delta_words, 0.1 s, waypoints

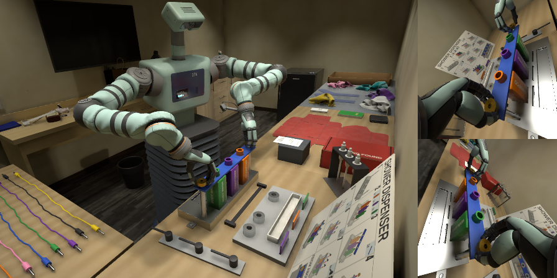R -43 388 593, -2 100 -1, 98 2 19, 22, tips 13 21 104, 20 55 105, 5 57 105. L 129 388 838, 0 100 0, -28 0 96, 21, tips 12 -23 104, 21 -57 105, 6 -57 105. Base. Camera 544, -2 40 92, 100 6 0

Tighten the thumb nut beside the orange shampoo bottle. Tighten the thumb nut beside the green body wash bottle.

R near 1 cw 49 tipright 1 close 16t502518495i499490497m499487495 L left 1 up 1 near 1 cw 49 close 14t502481494i498512497m500509497 B500500500
